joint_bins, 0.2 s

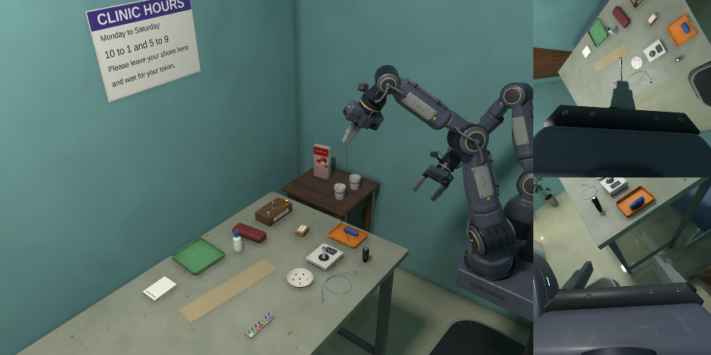R joints -10 27 -15 123 67 38 57, 418 -66 953, 22 72 -65, 89 -42 -16, 110. L joints -37 26 -92 35 22 98 103, 469 433 1380, 42 24 -87, -54 -71 -46, 0. Torso joints 519. Base. Camera -268 1480 1994, 63 -59 -50, -71 -70 -7

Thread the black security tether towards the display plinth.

128 128 128 128 128 128 128 255 128 128 128 128 128 128 128 0 128 128 128 128
